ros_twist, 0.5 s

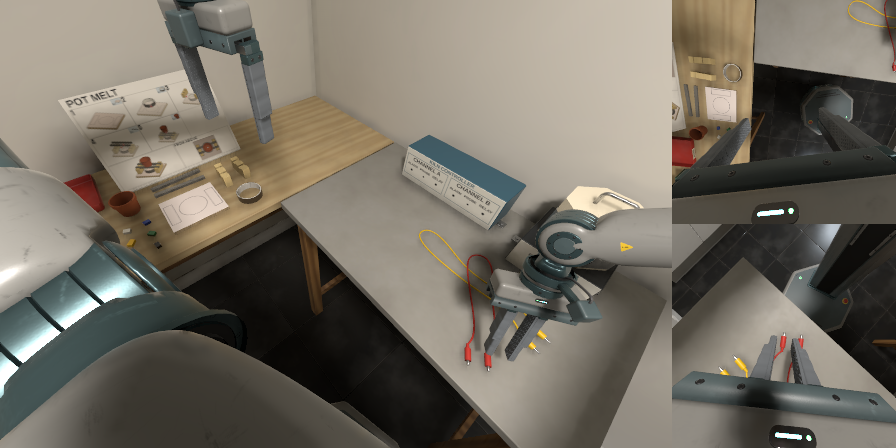R 431 -124 925, -32 -11 -94, -32 95 0, 27. L 381 436 1244, 0 0 -100, 0 -100 0, 128. Camera 119 46 1482, 54 37 -76, 57 -82 0

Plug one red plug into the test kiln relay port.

right_twist: {linear: {x: 0.002, y: 0.002, z: -0.093}, angular: {x: 0.00, y: 0.00, z: 0.00}}
right_gripper: {position: 0.027}
left_twist: {linear: {x: 0.000, y: 0.000, z: 0.000}, angular: {x: 0.00, y: 0.00, z: 0.00}}
left_gripper: {position: 0.128}
